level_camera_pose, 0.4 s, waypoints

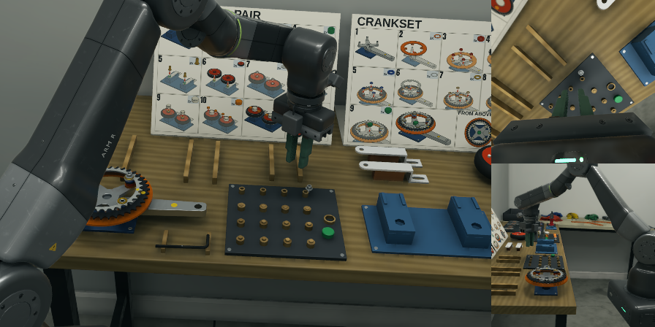R 137 651 956, -1 100 0, 77 1 -64, 19. Base. Camera 737, 3 57 82, 100 -5 0
R534663489499600500577501436019 B500500500

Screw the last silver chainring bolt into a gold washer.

R542671491500600500589500455019 B500501500
